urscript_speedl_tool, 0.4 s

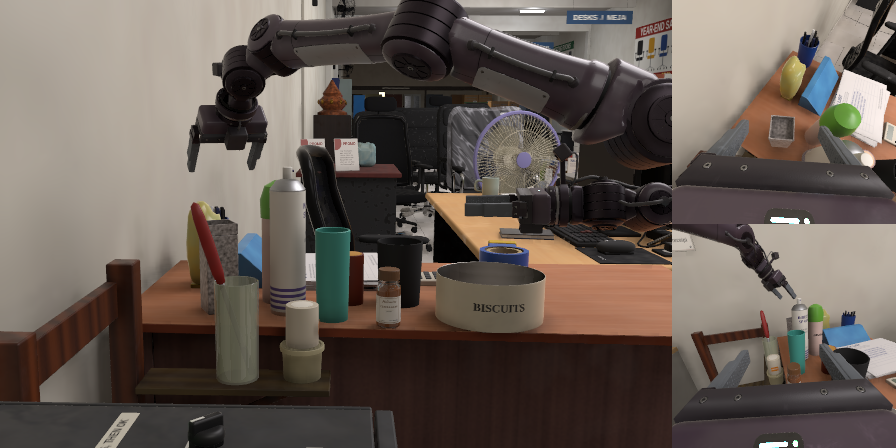R 229 153 1178, -98 3 19, 19 0 98, 100. L -205 92 1282, -28 73 62, 91 -1 42, 100. Camera 376, 0 16 99, 100 -1 0

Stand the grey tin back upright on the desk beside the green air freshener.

speedl(in_tool([-0.001, 0.002, 0.001, 0.00, 0.00, 0.00]), a=5) # right
rq_move(24) # right
speedl(in_tool([0.002, 0.001, -0.004, 0.00, 0.00, 0.00]), a=5) # left
rq_move(24) # left
